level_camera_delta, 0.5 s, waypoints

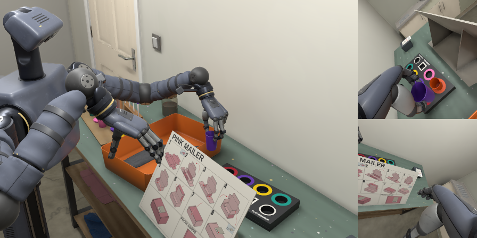R -118 509 834, 0 100 0, 100 0 -1, 96, tips 15 -12 123, 21 106 124, 4 106 125, -13 107 122, -28 104 102. L 112 700 1279, 0 100 0, -55 0 83, 40, tips 15 -18 124, 24 -73 125, 6 -72 126, -10 -43 56, -22 -42 51. Base. Camera 1783, -1 44 90, 100 2 0

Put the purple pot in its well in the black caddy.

R501501499500500500500 L588523456500480500485t500488498i500506499m501506498r500500500l501501501
